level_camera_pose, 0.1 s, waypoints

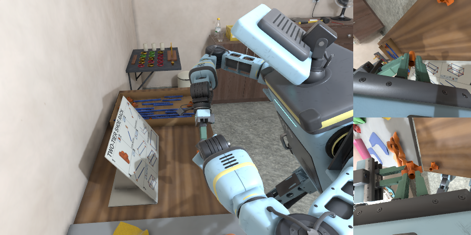R 83 556 654, 1 71 -71, -1 71 71, 15. L 86 565 613, -1 71 71, -69 50 -51, 15. Base. Camera 770, -2 55 83, 100 3 0
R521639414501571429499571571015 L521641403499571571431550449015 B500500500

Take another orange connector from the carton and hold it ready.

R521639414501571429500571571026 L521641403498571571430549449000
